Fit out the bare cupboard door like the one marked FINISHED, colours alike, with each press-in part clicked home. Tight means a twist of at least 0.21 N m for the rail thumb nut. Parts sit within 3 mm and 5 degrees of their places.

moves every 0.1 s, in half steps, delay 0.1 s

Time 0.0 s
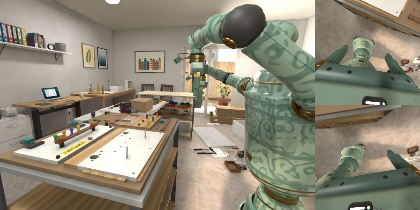C511 R569542505500600499516501599110e630506541 L539522418500600500515500599110e547473346

hold
R500506500e497512502 L500506500
R500520500e490536503 L500522500e504504500
R498538501e487558505 L497540499499500498500e505510501
R498550501e487566505 L497550499e502520499
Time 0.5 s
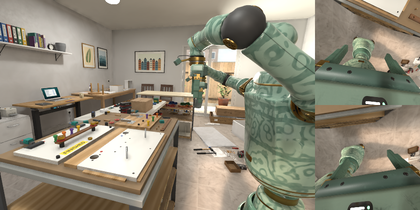C511 R569545505500600499516501599110e629509542 L539525418500600500515500599110e547474346

R498550501e491564505 L500548500e497528499
R503542501e490562503 L503542498e496528498
R504526500e489554504 L503528498e501524497
R504510500503500501500e494530501 L504508500501500502500
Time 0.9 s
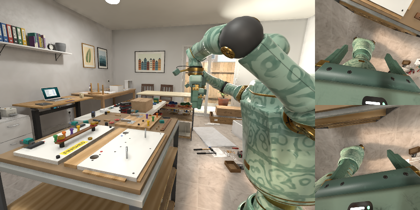C511 R568556505500600499516501599110e627523543 L538535418501600500515500599110e547479346

Re497510499
hold
hold
L500502500
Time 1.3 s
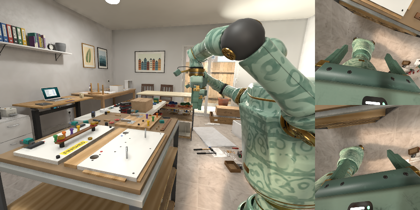C511 R569556505499600500516500599110e626527543 L539535418500600500515500599110e547480346

R496500500 L500502496
R473502506500494500500 L499500470500504504500
R447506512500484500488 L497498442502508511500
R420508518500476500500 L492498414505510516500
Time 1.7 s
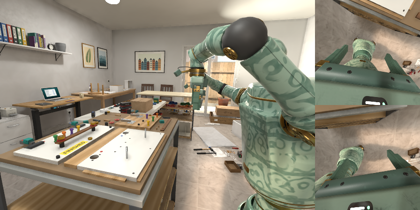C511 R565557506500600500513500599110e625526543 L539536414498600500517500599110e547480343

R403510524500472500476 L491500397505512520500
R397510525502470499500 L492500389505514520500
R395510526502470499479 L492498389505514520500
R393510527503470501500 L492498389505512520500
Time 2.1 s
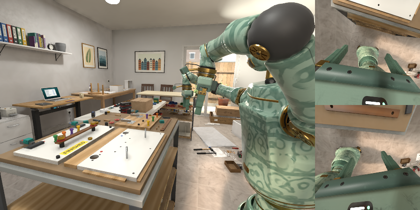C511 R545559511501600499493501600063e610525541 L537536393484599505526499597110e551482321

R393512527501470502479 L493498391505512520500
R394510524501470502500 L493498391505514520500
R392510525502468503500 L492498389505514520500
R392508525504468502500 L492498389507512519500
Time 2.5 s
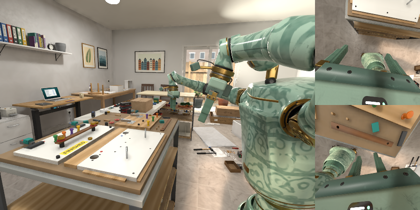C511 R523562515501600499472502596036e592527535 L536535371471595512536499593110e560493296

R391508528503470501500 L492496389507512519500
R395512526503470501500 L493496391506512518500
R401520525502470503500 L493496391506512518500
R427532517502474503500 L494498393508512518500
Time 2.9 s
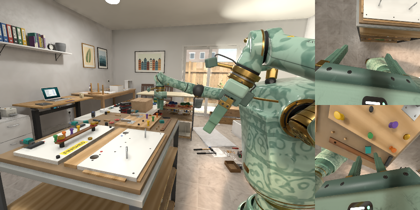C511 R501565520502600499452502588036e573529522 L534535348460589521544499590110e576512276

R453536511503480501500 L494498393508512518500
R479524507 L497496410506510515500
L498496432505508509500
L499498462503504505500
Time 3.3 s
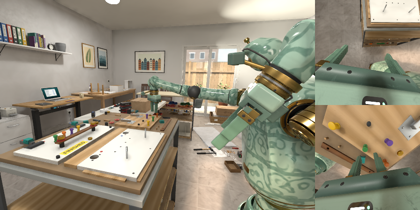C511 R492572522502600499442501582036e562530510 L533534328451582530552500586110e595533268

hold
hold
hold
R495512491501500502500
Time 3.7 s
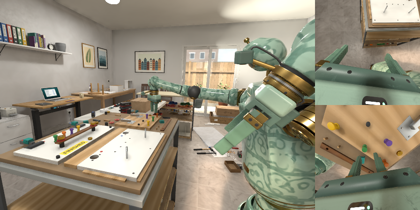C511 R492572522501600500442501582036e562530510 L533534325450581531553500585110e599537268

R492528482
R492540482501498502500
R495544487
R498542497
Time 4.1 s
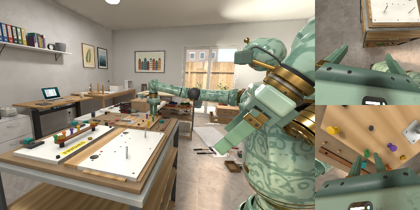C511 R491578519500600501442499581036e562533510 L533534325450581531553500585110e598536268

R499538498498500501500
R500526500
R500514500
hold
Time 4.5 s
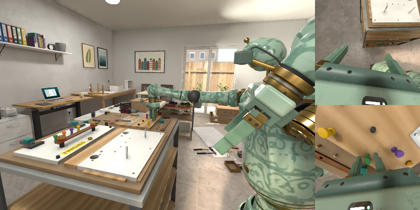C511 R490585519500600500442500581036e562538511 L533534325450581531553500585110e598536268

hold
R502498499500500500464
hold
hold
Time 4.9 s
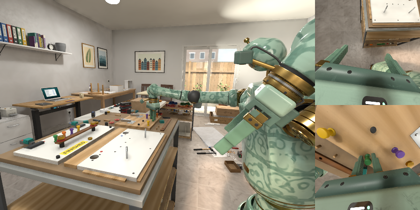C511 R490585519500600500442500581017e562538511 L533534325450581531553500585110e598536268

hold
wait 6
R503470501500498500500
R504442495500494500500
R508434470500484500500
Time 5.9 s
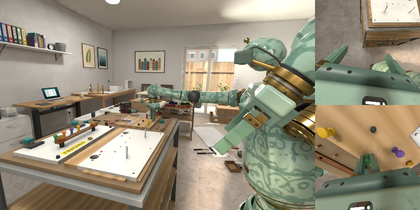C511 R490583519500600500441500581016e562537511 L533534325450581531553500585110e598536268

R513452442502474499500
R516476415502466499500
R520498398499464498500
R522510393499462498500
